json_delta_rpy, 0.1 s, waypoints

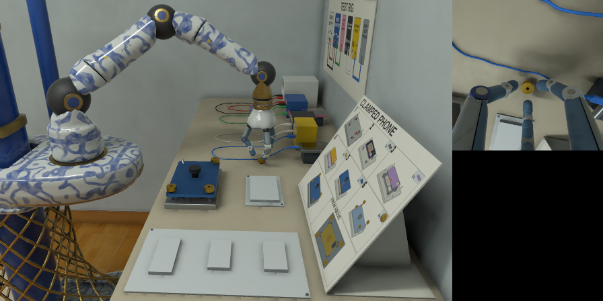R 597 121 37, 1 1 -100, 97 -24 0, 37, tips 0 -26 146, 23 13 146, -23 14 146. Base. Camera 532 -991 505, -4 92 -38, 100 4 -1

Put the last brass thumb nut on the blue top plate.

{"arm": {"position": {"x": 0.2, "y": -2.4, "z": -14.3}, "rotation": {"roll": 0.0, "pitch": 0.1, "yaw": -2.6}, "grip": 0.25, "thumb": {"thumb_x": 0.0, "thumb_y": 1.0, "thumb_z": 0.0}, "index": {"index_x": -0.5, "index_y": -1.3, "index_z": -0.1}, "middle": {"middle_x": 0.3, "middle_y": -0.7, "middle_z": 0.0}}, "base": {"forward": -0.2, "left": 0.0, "turn_left": 0.0}}
